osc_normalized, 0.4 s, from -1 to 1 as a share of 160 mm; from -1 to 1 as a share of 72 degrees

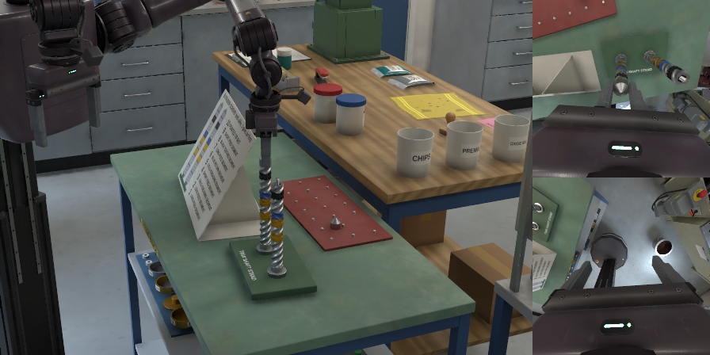R 397 -199 468, 0 0 -100, 0 -100 0, 110. L 459 303 261, 0 0 -100, 60 -80 0, 27. Base. Camera 1398 -1026 924, -53 75 -40, 82 58 0

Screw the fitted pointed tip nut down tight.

[-0.003, 0.000, 0.001, 0.000, 0.000, 0.000, -1.00, -0.004, -0.003, 0.000, 0.000, -0.001, -0.665, 1.00, 0.000, 0.000, 0.000]
